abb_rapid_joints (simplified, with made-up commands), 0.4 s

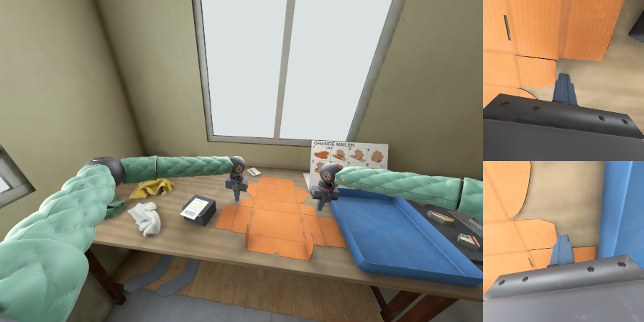R joints 90 40 -106 94 -91 74 -136, 832 -193 32, 0 1 -100, 19 -98 -1, 0. L joints 82 46 -94 100 82 -81 53, 795 227 28, 0 0 -100, 2 100 0, 0. Torso joints 640. Base. Camera 154 25 627, 85 23 -48, 26 -96 0
T_ROB_R: MoveAbsJ [90.4,40.0,-105.8,94.0,-91.3,73.6,-136.5], v10, fine, tool0;
T_ROB_R: g_MoveTo 0.0;
T_ROB_L: MoveAbsJ [81.6,46.0,-94.1,99.6,82.1,-80.5,53.3], v10, fine, tool0;
T_ROB_L: g_MoveTo 0.0;
Set_torso [640.3];
Set_base [0.0,0.0,0.0];

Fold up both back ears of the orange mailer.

T_ROB_R: MoveAbsJ [90.1,39.9,-105.9,93.9,-91.5,73.3,-136.5], v10, fine, tool0;
T_ROB_R: g_MoveTo 0.4;
T_ROB_L: MoveAbsJ [81.2,45.9,-94.2,99.4,81.8,-80.3,53.3], v10, fine, tool0;
T_ROB_L: g_MoveTo 0.4;
